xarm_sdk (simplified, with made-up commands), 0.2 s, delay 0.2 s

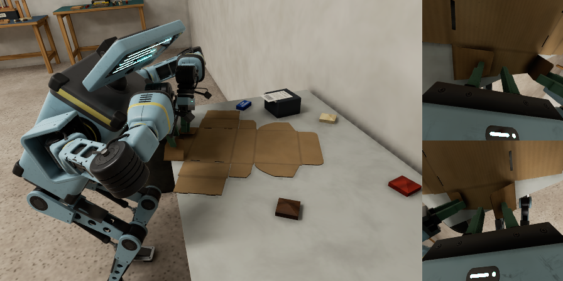R 371 -71 869, 1 36 -93, -5 -93 -36, 38. L 380 63 832, -3 -42 -91, -5 -90 42, 38. Base. Camera 647 -956 1396, -14 85 -51, 99 12 -7
right.set_servo_cartesian([371.1, -70.7, 868.6, -158.8, 0.3, -2.9])
right.set_gripper_position(295)
left.set_servo_cartesian([380.1, 63.1, 832.3, 155.0, 0.3, -3.1])
left.set_gripper_position(294)
base.move(0.0, 0.0, 0.0)

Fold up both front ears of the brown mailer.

right.set_servo_cartesian([372.6, -43.0, 838.6, -155.3, 0.7, -2.9])
right.set_gripper_position(294)
left.set_servo_cartesian([380.1, 62.3, 830.5, 154.6, 0.4, -3.2])
left.set_gripper_position(293)
